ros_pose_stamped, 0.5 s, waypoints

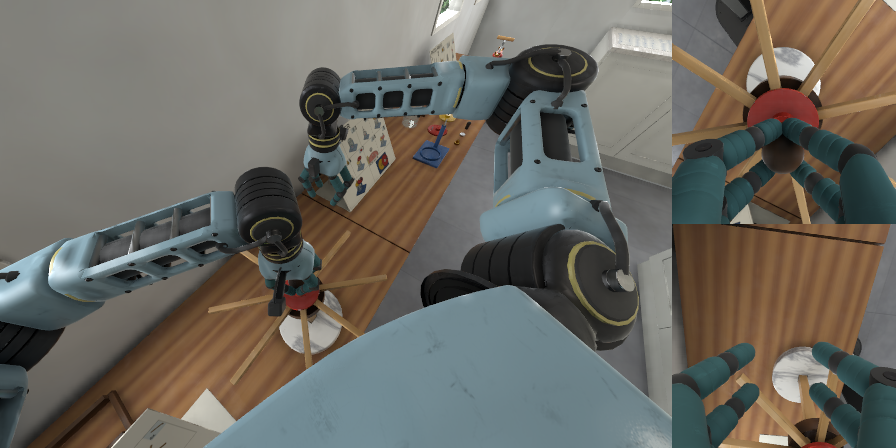R 442 -237 341, 0 0 -100, -88 -47 0, 42, tips 18 -29 131, 19 29 131, -19 29 131, -19 -29 131. L 290 -70 325, 0 0 -100, 58 82 0, 0, tips 19 6 130, 19 -9 130, -19 -14 131, -19 12 131. Base. Camera 114 -43 739, 48 -33 -81, -56 -83 0
right_pose: {position: {x: 0.4418, y: -0.2371, z: 0.3412}, orientation: {x: -0.857, y: 0.515, z: -0.001, w: 0.001}}
right_gripper: {position: 0.0424}
right_thumb: {thumb_x: 0.0184, thumb_y: -0.0294, thumb_z: 0.1306}
right_index: {index_x: 0.0186, index_y: 0.0292, index_z: 0.1309}
right_middle: {middle_x: -0.0186, middle_y: 0.0287, middle_z: 0.1306}
right_ring: {ring_x: -0.0186, ring_y: -0.0286, ring_z: 0.1308}
left_pose: {position: {x: 0.2904, y: -0.0699, z: 0.3254}, orientation: {x: 0.303, y: 0.953, z: 0.000, w: 0.000}}
left_gripper: {position: 0.0000}
left_thumb: {thumb_x: 0.0193, thumb_y: 0.0057, thumb_z: 0.1296}
left_index: {index_x: 0.0186, index_y: -0.0089, index_z: 0.1295}
left_middle: {middle_x: -0.0186, middle_y: -0.0139, middle_z: 0.1309}
left_ring: {ring_x: -0.0186, ring_y: 0.0121, ring_z: 0.1305}
base: {forward: 0.0000, left: 0.0000, turn_left: 0.000}

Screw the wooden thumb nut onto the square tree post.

right_pose: {position: {x: 0.4418, y: -0.2376, z: 0.3411}, orientation: {x: -0.857, y: 0.515, z: -0.001, w: 0.000}}
right_gripper: {position: 0.0426}
right_thumb: {thumb_x: 0.0184, thumb_y: -0.0303, thumb_z: 0.1306}
right_index: {index_x: 0.0186, index_y: 0.0296, index_z: 0.1309}
right_middle: {middle_x: -0.0186, middle_y: 0.0289, middle_z: 0.1306}
right_ring: {ring_x: -0.0186, ring_y: -0.0281, ring_z: 0.1304}
left_pose: {position: {x: 0.2897, y: -0.0698, z: 0.3133}, orientation: {x: 0.303, y: 0.953, z: 0.001, w: 0.000}}
left_thumb: {thumb_x: 0.0184, thumb_y: 0.0014, thumb_z: 0.1276}
left_index: {index_x: 0.0186, index_y: -0.0016, index_z: 0.1264}
left_middle: {middle_x: -0.0186, middle_y: -0.0025, middle_z: 0.1259}
left_ring: {ring_x: -0.0186, ring_y: 0.0019, ring_z: 0.1264}
